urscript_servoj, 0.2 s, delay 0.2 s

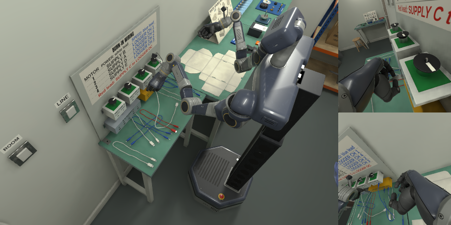R joints 53 44 -12 93 70 -104 41, 489 -324 372, 11 87 -48, 93 -26 -26, 6, tips 17 32 106, 18 63 108, 6 43 74, -10 40 66, -21 39 60. L joints -18 56 -27 49 -23 -108 129, 626 80 200, 41 5 -91, 8 -100 -2, 2, tips 18 -34 106, 18 -57 108, 7 -46 63, -10 -44 55, -22 -42 51. Torso joints 666. Base. Camera 70 819 1216, 28 -51 -81, -86 -51 2
servoj([0.9287, 0.7743, -0.2045, 1.6294, 1.2146, -1.8169, 0.7112]) # right
rq_move(238) # right
set_thumb([0.017, 0.032, 0.106]) # right
set_index([0.018, 0.063, 0.108]) # right
set_middle([0.006, 0.043, 0.074]) # right
set_ring([-0.010, 0.040, 0.066]) # right
set_little([-0.021, 0.039, 0.060]) # right
servoj([-0.3154, 0.9834, -0.4732, 0.8534, -0.3967, -1.8872, 2.2503]) # left
rq_move(249) # left
set_thumb([0.018, -0.034, 0.106]) # left
set_index([0.018, -0.057, 0.108]) # left
set_middle([0.007, -0.046, 0.063]) # left
set_ring([-0.010, -0.044, 0.055]) # left
set_little([-0.022, -0.042, 0.051]) # left
set_torso([0.666])
set_base([0.000, 0.000, 0.0000])

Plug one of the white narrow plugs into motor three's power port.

servoj([0.9270, 0.7753, -0.2057, 1.6258, 1.2127, -1.8147, 0.7103]) # right
rq_move(237) # right
set_middle([0.006, 0.044, 0.073]) # right
servoj([-0.3264, 0.9962, -0.4700, 0.8127, -0.4100, -1.8633, 2.3022]) # left
rq_move(255) # left
set_thumb([0.022, -0.058, 0.091]) # left
set_index([0.024, -0.036, 0.092]) # left
set_middle([0.007, -0.045, 0.063]) # left
set_ring([-0.010, -0.043, 0.056]) # left
set_little([-0.021, -0.042, 0.051]) # left
set_base([0.000, 0.000, 0.0001])
